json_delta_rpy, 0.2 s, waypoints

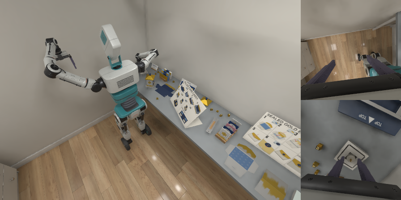R 457 -521 856, 6 -26 -96, 97 23 0, 52. L 378 370 1265, 0 0 -100, 0 -100 0, 128. Base. Camera -935 355 1909, 56 -40 -72, -61 -79 -3

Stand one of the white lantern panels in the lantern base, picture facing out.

{"right": {"position": {"x": -7.9, "y": 25.6, "z": 63.6}, "rotation": {"roll": 0.0, "pitch": 0.1, "yaw": 0.5}}, "left": {"position": {"x": -0.9, "y": 1.0, "z": 0.5}}, "base": {"forward": -0.1, "left": 0.0, "turn_left": 0.0}}
